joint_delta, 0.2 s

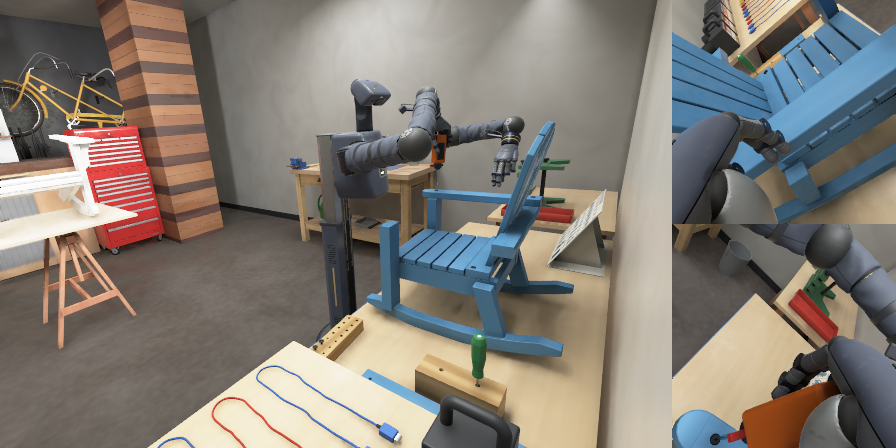R joints 101 39 -59 125 107 -78 15, 344 -31 526, 7 1 -100, 22 98 3, 37, tips -3 18 122, 21 64 124, 8 76 126, -12 67 122, -28 67 109. L joints 95 17 -86 62 124 -78 -60, 578 0 399, 0 0 -100, 25 97 0, 73, tips 15 -3 125, 24 -91 126, 7 -91 126, -10 -40 65, -21 -39 60. Torso joints 721. Base. Camera 494 -1383 664, -39 87 -30, 92 38 -7

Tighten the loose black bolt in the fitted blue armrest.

R504502489506486495525485t529529495i498497499m496486497r500493498l500500500 L500498500495500499498501t500501500i500500500m500500500l501500500 B500500500
